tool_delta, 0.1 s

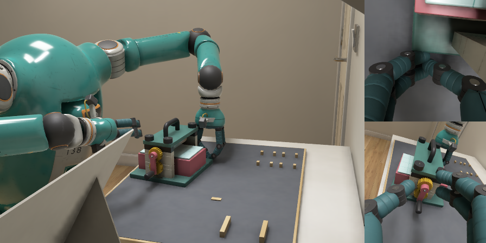R -139 312 1018, 48 28 83, 85 -37 -37, 26, tips 0 -22 145, 12 21 146, -12 21 147. L 72 457 1242, -2 100 -6, -92 1 39, 0, tips 0 5 143, 12 -2 145, -12 -2 145. Base. Camera 1285, -1 27 96, 100 2 0

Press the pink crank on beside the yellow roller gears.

R499500499500500500501t500500500i500500500m500500500 L503500501500502501500t500503501i500499501m500496502 B500500500
